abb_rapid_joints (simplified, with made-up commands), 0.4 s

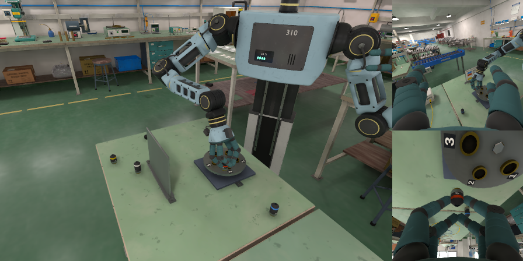R joints 37 45 -69 120 -133 62 95, 389 -46 108, 22 42 -88, -89 45 -1, 18, tips 19 -18 130, 19 17 131, -19 6 128, -19 -6 128. L joints -1 22 61 135 -57 99 -128, 309 290 476, 49 -87 -7, -87 -47 -16, 112, tips 19 66 131, 19 -66 131, -19 -66 131, -19 66 131. Torso joints 794. Base. Camera 975 134 596, -76 -40 -51, -47 88 2
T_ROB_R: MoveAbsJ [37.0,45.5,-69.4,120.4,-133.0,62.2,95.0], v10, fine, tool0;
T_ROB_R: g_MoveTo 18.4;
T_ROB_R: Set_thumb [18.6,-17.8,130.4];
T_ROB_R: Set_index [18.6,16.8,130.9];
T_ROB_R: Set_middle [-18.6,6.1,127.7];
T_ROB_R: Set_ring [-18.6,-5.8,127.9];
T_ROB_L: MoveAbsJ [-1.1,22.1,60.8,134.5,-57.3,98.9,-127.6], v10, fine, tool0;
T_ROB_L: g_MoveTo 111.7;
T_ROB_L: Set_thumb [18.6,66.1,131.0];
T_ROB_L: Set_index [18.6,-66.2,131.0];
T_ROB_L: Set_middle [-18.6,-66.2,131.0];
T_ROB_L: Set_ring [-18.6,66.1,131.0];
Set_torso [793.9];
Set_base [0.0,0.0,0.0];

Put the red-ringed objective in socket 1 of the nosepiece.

T_ROB_R: MoveAbsJ [36.3,50.8,-75.5,131.7,-129.4,61.3,82.7], v300, fine, tool0;
T_ROB_R: g_MoveTo 3.7;
T_ROB_R: Set_thumb [18.6,-9.0,127.7];
T_ROB_R: Set_index [18.6,1.8,125.2];
T_ROB_R: Set_middle [-18.6,-1.0,124.5];
T_ROB_R: Set_ring [-18.6,1.3,124.7];
T_ROB_L: MoveAbsJ [-1.0,22.3,60.8,134.5,-57.4,98.8,-127.5], v10, fine, tool0;
Set_base [-0.1,0.1,0.0];
